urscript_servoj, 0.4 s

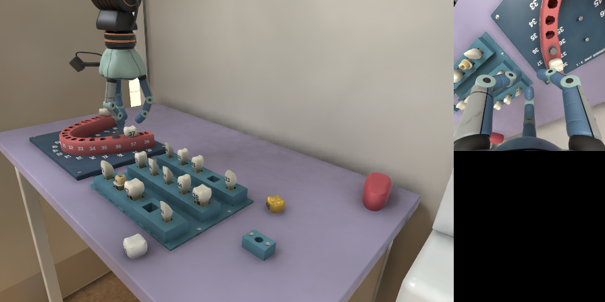R joints -14 15 102 -2 52 -7, 444 113 114, 1 1 -100, 92 38 2, 30, tips 0 -23 146, 20 11 147, -20 11 147. Torso joints 198. Base. Camera 94 -510 335, 68 62 -40, 68 -73 4
servoj([-0.2420, 0.2622, 1.7837, -0.0416, 0.9048, -0.1294])
rq_move(201)
set_thumb([0.000, -0.023, 0.146])
set_index([0.020, 0.011, 0.147])
set_middle([-0.020, 0.011, 0.147])
set_torso([0.198])
set_base([0.000, 0.000, 0.0000])

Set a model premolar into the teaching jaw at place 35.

servoj([-0.0907, 0.2318, 1.9070, -0.0201, 0.8207, -0.5208])
set_thumb([0.000, -0.024, 0.147])
set_middle([-0.021, 0.012, 0.147])
set_base([0.000, 0.000, 0.0001])
